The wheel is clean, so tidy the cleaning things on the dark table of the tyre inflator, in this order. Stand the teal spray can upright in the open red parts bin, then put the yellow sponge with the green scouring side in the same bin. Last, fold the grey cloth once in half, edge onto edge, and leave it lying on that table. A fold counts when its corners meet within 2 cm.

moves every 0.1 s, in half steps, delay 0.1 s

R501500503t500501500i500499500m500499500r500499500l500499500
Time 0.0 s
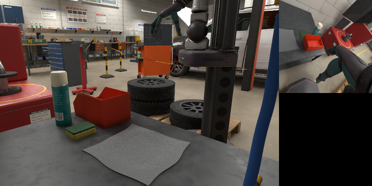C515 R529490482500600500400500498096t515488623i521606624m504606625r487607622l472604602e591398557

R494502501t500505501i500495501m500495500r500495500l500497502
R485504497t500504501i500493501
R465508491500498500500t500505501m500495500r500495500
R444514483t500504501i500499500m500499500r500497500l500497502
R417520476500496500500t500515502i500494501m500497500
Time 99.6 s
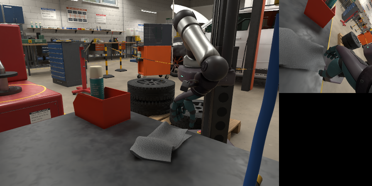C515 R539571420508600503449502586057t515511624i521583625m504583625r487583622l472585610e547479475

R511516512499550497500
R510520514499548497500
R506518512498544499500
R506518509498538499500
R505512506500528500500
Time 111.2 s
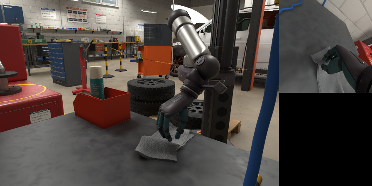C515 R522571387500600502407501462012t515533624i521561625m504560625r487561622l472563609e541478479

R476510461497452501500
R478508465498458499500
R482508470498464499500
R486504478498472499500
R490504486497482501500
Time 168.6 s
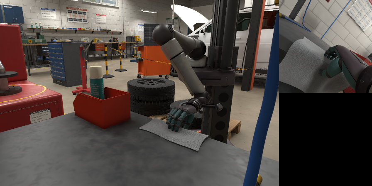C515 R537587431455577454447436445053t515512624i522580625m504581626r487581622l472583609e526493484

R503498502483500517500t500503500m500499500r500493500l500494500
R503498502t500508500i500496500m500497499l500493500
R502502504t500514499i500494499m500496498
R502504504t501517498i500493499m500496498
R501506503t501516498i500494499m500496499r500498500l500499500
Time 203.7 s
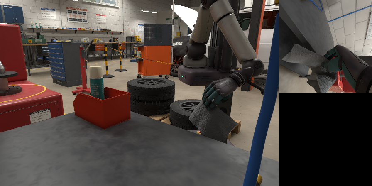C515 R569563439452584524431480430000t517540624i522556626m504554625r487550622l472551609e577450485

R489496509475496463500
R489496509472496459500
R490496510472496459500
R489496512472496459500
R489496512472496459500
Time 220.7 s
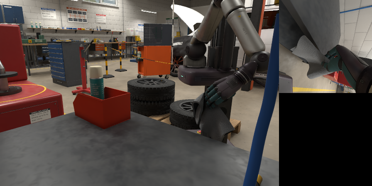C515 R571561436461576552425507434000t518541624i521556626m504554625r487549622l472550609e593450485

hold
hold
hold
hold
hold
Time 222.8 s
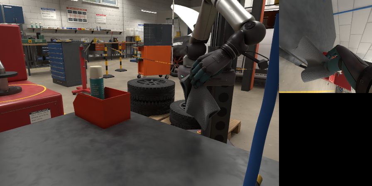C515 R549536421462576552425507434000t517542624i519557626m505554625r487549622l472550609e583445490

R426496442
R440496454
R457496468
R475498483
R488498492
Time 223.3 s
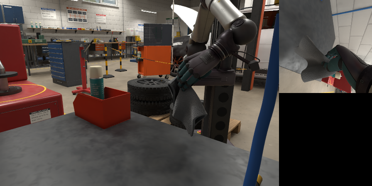C515 R535535411462576552425507435000t517542624i519557626m505554625r487549622l472550609e577452483

hold
hold
hold
hold
hold
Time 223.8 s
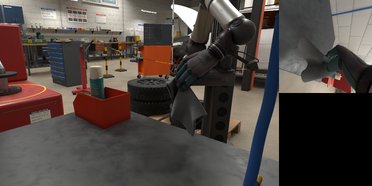C515 R535535410461576552425507434000t517542624i519557626m505554625r487549622l472550609e577452483

hold
hold
hold
hold
hold
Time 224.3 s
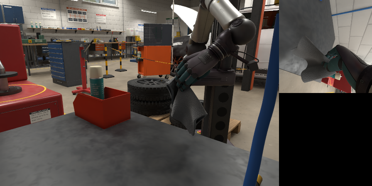C515 R535535410461576552425507434000t517542624i519557626m505554625r487549622l472550609e577452483

hold
hold
Rt502529485i500480492
Rt502527487i500481492m500491496
Rt502525488i502482493m500492496
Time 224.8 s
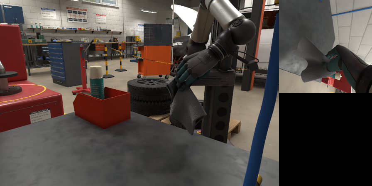C515 R535535410461576552425507434000t517542624i516556626m504553625r487548622l472550609e577452483

Rt501523489i504484493
Rt501522490i503484494m500493497
hold
Rt499521491i500484494
Rt499520491i500485494m501494497
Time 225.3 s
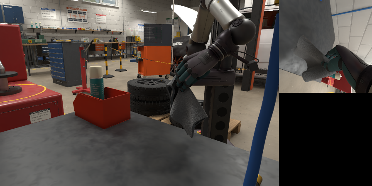C515 R535535410461576552425507434000t519541624i521557626m503553625r487549622l472550609e577452483

hold
hold
hold
hold
hold
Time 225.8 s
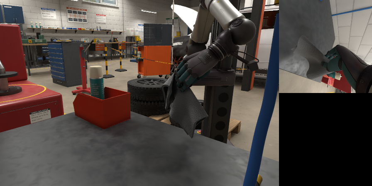C515 R535535410461576552425507434000t519541624i521557626m504553625r487549622l472550609e577452483

hold
hold
hold
hold
hold
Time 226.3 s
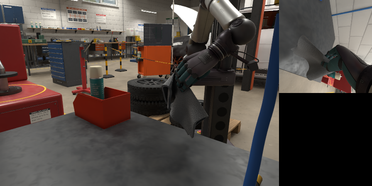C515 R535535410461576552425507434000t519541624i521557626m504553625r487549622l472550609e577452483

hold
hold
hold
hold
hold
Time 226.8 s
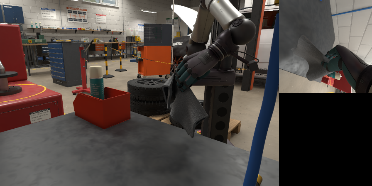C515 R535535410461576552425507434000t519541624i521557626m504553625r487549622l472550609e577452483

hold
hold
hold
hold
hold
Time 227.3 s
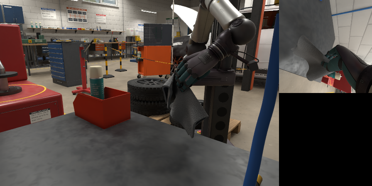C515 R535535410461576552425507434000t519541624i521557626m504553625r487549622l472550609e577452483

hold
hold
hold
hold
hold
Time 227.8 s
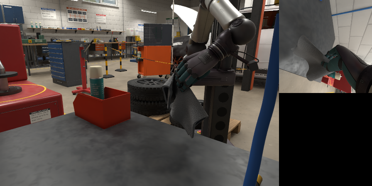C515 R535535410461576552425507434000t519541624i521557626m504553625r487549622l472550609e577452483

hold
hold
hold
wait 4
Rt500529485i499480491m501491495
Rt501535480i498477489m501490494
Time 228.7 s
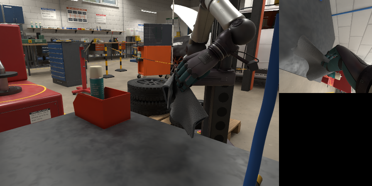C515 R535535410461576552425507434000t520541624i522557626m504553625r487549622l472550609e577452483

Ri497476489
hold
hold
Rm500489495
hold
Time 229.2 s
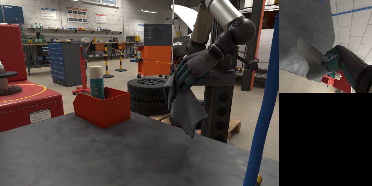C515 R535535410461576552425507434000t520542624i523556626m504553625r487549622l472550609e577452483

hold
Rt501535480l500499500
hold
Rr501499500
hold
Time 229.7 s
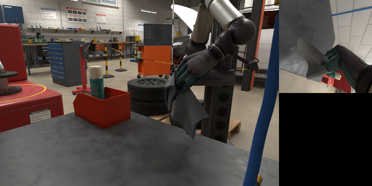C515 R535535410461576552425507434000t520542624i523557626m503552625r487549622l472550609e577452483

hold
hold
hold
hold
hold
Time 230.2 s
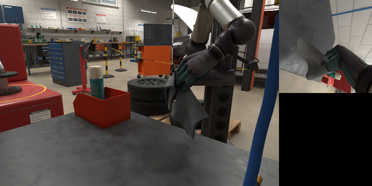C515 R535535410461576552425507434000t520542624i523557626m503552625r488548622l472549609e577452483

hold
hold
hold
hold
hold
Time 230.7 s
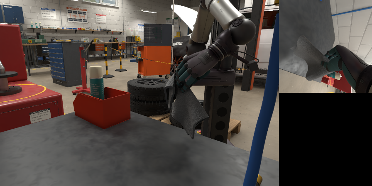C515 R535535410461576552425507434000t520542624i523557626m503552625r488548622l472549609e577452483

hold
hold
hold
hold
hold
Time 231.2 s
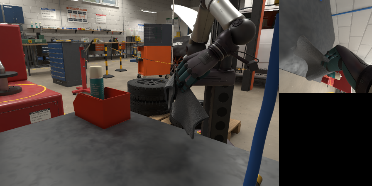C515 R535535410461576552425507434000t520542624i523557626m503552625r488548622l472549609e577452483

hold
hold
hold
hold
hold
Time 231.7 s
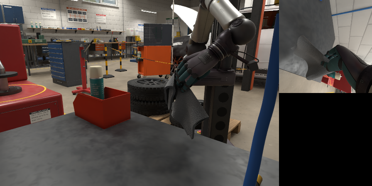C515 R535535410461576552425507434000t520542624i523557626m503552625r488548622l472549609e577452483

hold
R509498508t500531483i497478490m502491495
R520500516t499528486i497480492m502492496
R539500532t499526487i498481492m502493496
R556502546t499524489i499482493
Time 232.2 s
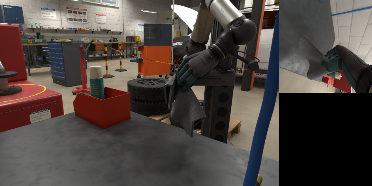C515 R537536412461576552425507434000t521541624i524556627m504552625r488548622l472549609e578451484

R568500557t497523489i496483493
R575502564t499522490i499484493m500493497
R578502566e522468535
R580504567t498521491i498484494m500494497
R580506567i499484494
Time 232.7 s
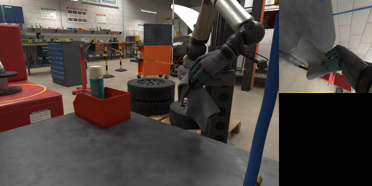C515 R552536424461576552425507434000t519541624i521557626m504553625r488548622l472549609e584444491

R581514563
R573534556
R563556546i499485494
R547576530
R530590516t498520491
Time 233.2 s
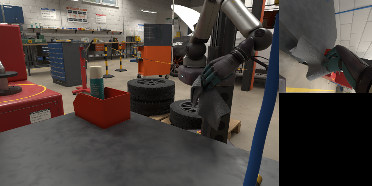C515 R566544434461576552425507434000t520541624i521556626m504553625r488548622l472549609e589443493

R514596500499502497500
R496592488
R470568470499506494500
R444540454501510491500
R426516442501512488500
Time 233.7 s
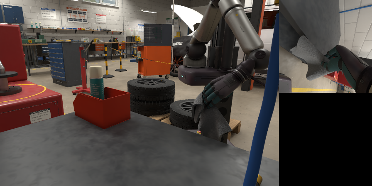C515 R564560431464577553423509436000t520541624i521556626m504552625r488548622l472549609e589452483

R418506436501514488500
R416500435501514488500
R415500436501514488500
R414500438501514488500
R413502440501514488500
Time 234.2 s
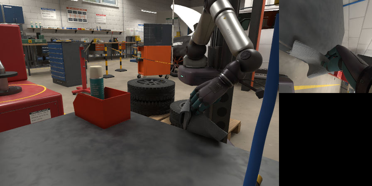C515 R548561418476579557418516444000t520541624i521556626m504552625r488548622l472549609e579460477

R415502451499518487500
R419504466499524484500
R426504483497532483500
R431506494496540481500
R436508504495544479500
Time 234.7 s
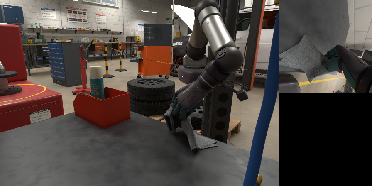C515 R533562411496581559412525460000t520541624i521556626m504552625r488548622l472549609e567470472

R439508514495546479500
R441508518494546481500
R444508522494544481500
R449508521494540481500
R456508518495536482500
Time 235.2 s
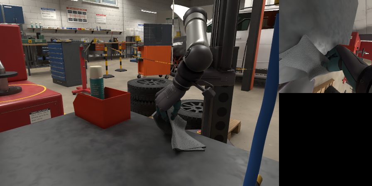C515 R524564413522581554408535484000t520541624i521556627m504552625r488548622l472549609e557475472

R468506514496526488500
R479504510498518492500
hold
R495498504499506497500
hold
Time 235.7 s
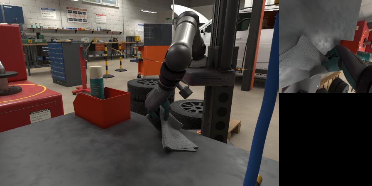C515 R518565415536580548409542498000t520541624i521556627m504552625r488548622l472549609e550479473

hold
hold
Rt499524489i498483493m501493497
Rt501534481i498477489m501490495
Rt501535480i499476489
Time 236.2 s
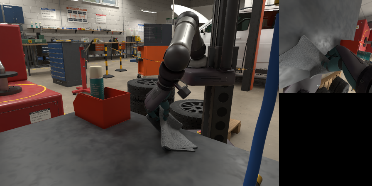C515 R518565415537580548409542498000t519542624i520557626m504552625r488548622l472549609e550480473

Rm501489494
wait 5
R503498502
hold
hold
hold
Rt501533482i500477490m500490495
Rt500530485i500479491m500491496
Rt500527487i500481492m500492496
Rt500525488
Rt499524489i500482493m500493496
Rt499523490i500483493
Rt499522490
Rt499521491m500493497
Ri501484494r500499500
hold
hold
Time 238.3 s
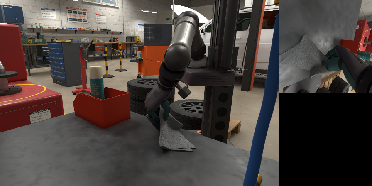C515 R519565415537580548409542498000t520542624i522557627m504553626r488548622l472549609e550479473

hold
R501498506497502501500t498520491
R500496510497506501500
R499496519494514498500
R498494528489522498500
R497494539485532497500e473452535
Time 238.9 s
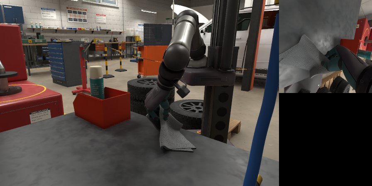C515 R518565417539581544410543502000t520542624i522557627m504553626r488548622l472549609e549476475

R496494548483538496500
R498494552482542495500
R499496555482544495500
R502496557481546496500
R505496559481546496500
